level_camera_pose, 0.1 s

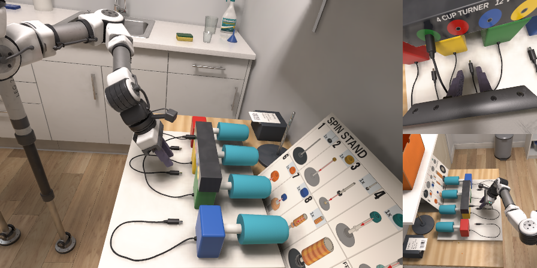R -35 472 545, 52 85 4, 7 0 -100, 30. Camera 553, 7 57 82, 99 -13 0
R491618386552585504507500400030

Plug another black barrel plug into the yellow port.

R492624386553585504507500400030
